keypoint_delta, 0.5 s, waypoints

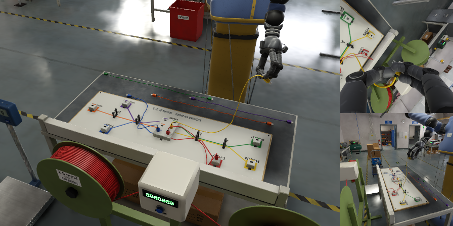R 403 703 1055, -14 73 -67, 29 -62 -73, 0, tips 0 -14 161, 15 -2 157, -15 17 162. Base. Camera 1184, 0 64 76, 100 0 0

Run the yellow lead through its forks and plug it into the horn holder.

R493500502499501500499502500t500508496i500501500m500484491 B500500500
